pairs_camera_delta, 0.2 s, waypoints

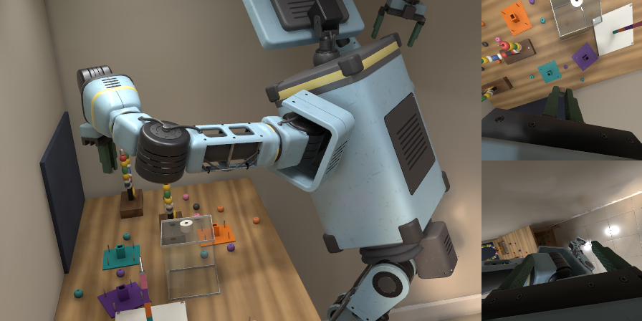R 469 -377 1614, -23 82 53, 97 18 16, 110. L -317 15 1266, 6 93 37, -39 37 -85, 13. Base. Camera 765, -6 -93 -37

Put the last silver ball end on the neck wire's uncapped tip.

R: position x=+0 y=+0 z=+0 | L: position x=+14 y=-47 z=+23 rotation rx=-0.5 ry=-6.9 rz=-2.8 grip=-13 | base forward=+0 left=+0 turn_left=+0.0
